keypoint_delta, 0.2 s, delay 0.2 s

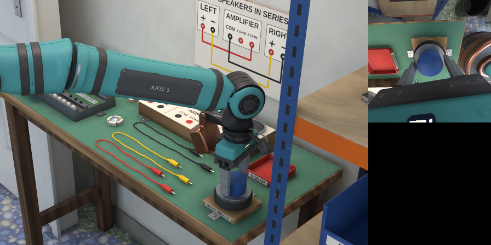R 129 807 1127, 0 100 0, -57 0 -82, 69. Camera 875, 1 50 87, 100 -2 0

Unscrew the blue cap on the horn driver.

R500500499538500423462500579
